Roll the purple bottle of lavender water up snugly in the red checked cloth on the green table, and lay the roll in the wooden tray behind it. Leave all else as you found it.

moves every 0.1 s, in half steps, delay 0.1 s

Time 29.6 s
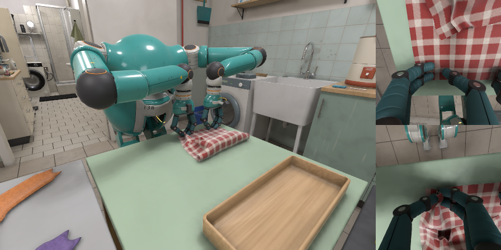C523 R495583411500600500583500556000t500492640i512508642m488508642e447527356 L526582432500600500417500444015t500516644i512484645m488484645e582511480

R505508503t500507498m500494499 L495504497t500496499i500503500m500503500
R505506503 L495506497t500489496i500509498m500509498
R505506503t500508498i500495499m500495499 L495506497t500483492i500513495m500513495
R505508503i500495499m500494499 L495506497i500511496m500511496
R505508503t500508497i500494499 Lt500491496i500508497m500508497
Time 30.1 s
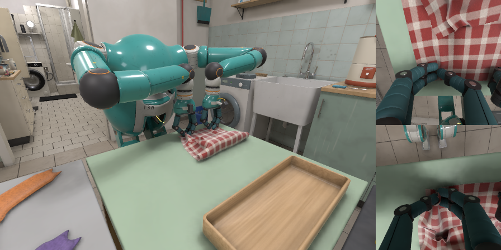C523 R497583412500600500583500556000t500493641i512506642m488506643e448527357 L525583431500600501417500444000t500502639i512494642m488494642e582512478

Rt500509497m500493498 Lt500495499i500506499m500505499
Ri500494498 Lm500505499
R500500500t500510496i500494498m500493498 Lt500507506i500497504m500496504
Lt500506506i500497504m500497504
Rt500511496i500493498m500491497 Lt500504504i500498503m500498503
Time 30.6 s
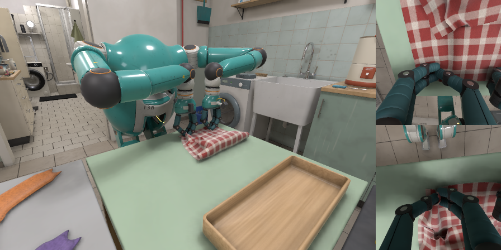C523 R497582412500600500583500556000t500493642i512505644m488506644e449527357 L525582431500600500417500444000t500505643i512495645m488494645e582512478

Rt500511495i500492497 Lt500500502i500500502m500500502
Lt500499502i500502502m500502502
Rt500512495i500491497m500490496 Lt500498501
R501504498 Lt500497501i500503501m500503501
R501506498t500512494i500491496 Li500504500m500505500
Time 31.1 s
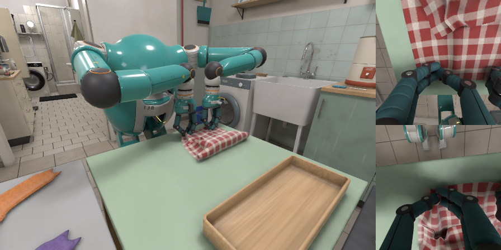C523 R497582412500600500583500556000t500494643i512505644m488507645e449527357 L525582431500600500417500444000t500504645i512496647m488496647e582512478

Rm500489496 L500508500t500493497i500506498m500506498
Rt500512494i500490496 L500508500500502500500t500485492i500512494m500511494
R504506500 L498506499t500480489i500516492m500515492
R505506503m500489495 L497506498
R505506503t500513494 L495506497t500483490
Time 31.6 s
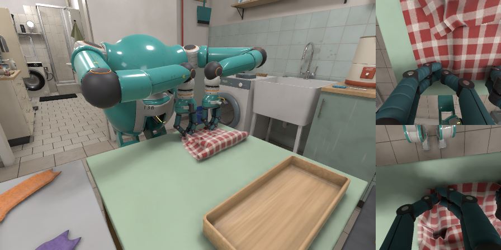C523 R498582413500600500583500556000t500493643i512505645m488506645e449527357 L524582431500600500417500444000t500500644i512498646m488499646e581512477

hold
hold
L498506499
R502506501 L498504499
R502500501 L500500500502500501500
R501494498 L500494500
